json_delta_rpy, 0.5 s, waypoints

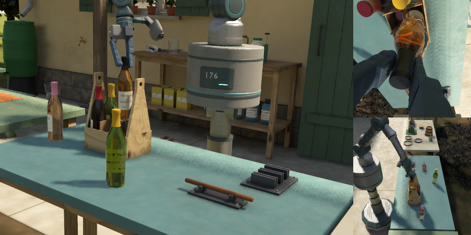R 448 -282 328, 22 21 -95, -67 74 0, 24. Base. Camera 1917 372 514, -93 -29 -23, -30 95 4

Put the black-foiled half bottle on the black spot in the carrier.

{"arm": {"position": {"x": -0.7, "y": -1.5, "z": -67.4}, "rotation": {"roll": -0.1, "pitch": 0.0, "yaw": 0.0}, "grip": 0.00}, "base": {"forward": 0.0, "left": 0.2, "turn_left": 0.0}}
